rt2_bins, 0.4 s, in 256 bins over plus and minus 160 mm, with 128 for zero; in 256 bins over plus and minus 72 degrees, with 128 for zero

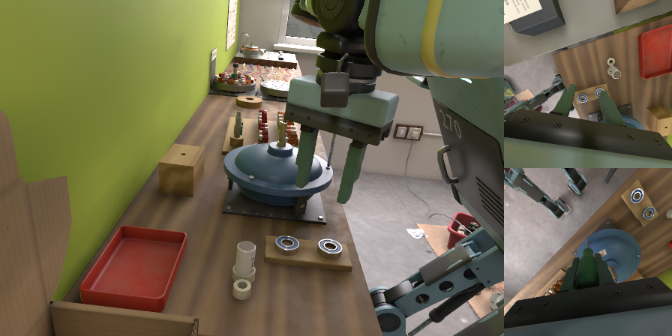R 337 -33 210, -1 0 -100, 52 85 0, 27. L 400 268 183, 2 0 -100, 87 -50 2, 45. Base. Camera 484 689 387, 1 -91 -42, -99 -5 9

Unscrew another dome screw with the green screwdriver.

0 129 128 128 128 128 199 255 128 128 128 128 128 128 151 128 128 128
